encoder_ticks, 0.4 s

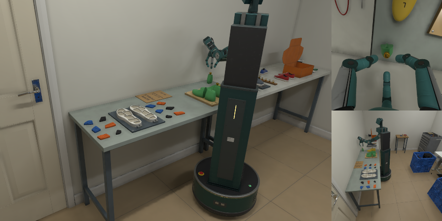R joints -41 53 60 -42 -108 -104, 543 308 163, 1 1 -100, -64 77 0, 48, tips 0 -32 152, 28 16 152, -28 16 153. Torso joints 683. Base. Camera -1816 -84 776, 86 30 -42, 34 -94 3
1583,2656,2731,1567,821,868,48,0,-32,152,28,16,152,-28,16,153,683,0,0,2048

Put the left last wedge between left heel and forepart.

1583,2666,2698,1572,832,877,49,0,-32,152,28,16,152,-29,16,153,683,0,0,2048
